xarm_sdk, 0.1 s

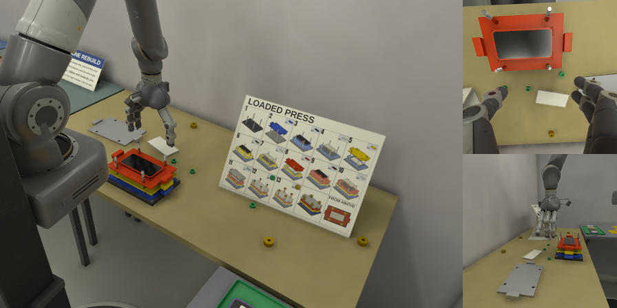R 498 49 134, -1 2 -100, 21 98 1, 126, tips 0 -76 176, 30 74 178, 0 74 178, -30 122 159. Base. Camera -333 -577 794, 75 31 -58, 43 -90 7
arm.set_servo_cartesian([498.4, 48.6, 133.8, 179.2, -0.5, 168.0])
arm.set_gripper_position(703)
arm.move_thumb(0.0, -75.6, 175.7)
arm.move_index(30.3, 73.7, 178.3)
arm.move_middle(0.0, 73.7, 177.9)
arm.move_ring(-30.3, 122.0, 159.5)
base.move(0.0, 0.0, 0.0)

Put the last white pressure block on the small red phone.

arm.set_servo_cartesian([544.6, 62.4, 110.7, 179.3, -0.1, 165.0])
arm.set_gripper_position(704)
arm.move_thumb(0.0, -75.9, 175.5)
arm.move_index(30.3, 73.5, 178.5)
arm.move_middle(0.0, 73.5, 177.8)
arm.move_ring(-30.3, 124.6, 156.9)
base.move(-0.1, 0.0, 0.0)
